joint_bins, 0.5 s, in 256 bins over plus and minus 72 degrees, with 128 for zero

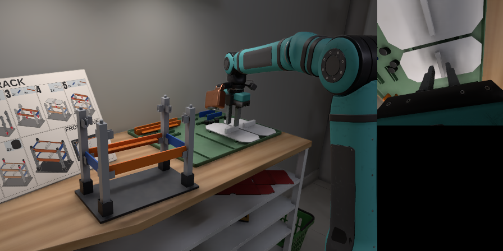R joints 50 9 94 0 77 -116, 499 -525 55, 0 0 -100, -91 42 0, 28. Camera 220 653 446, 34 -88 -33, -93 -38 4

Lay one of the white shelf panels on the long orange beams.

128 128 128 128 128 128 64
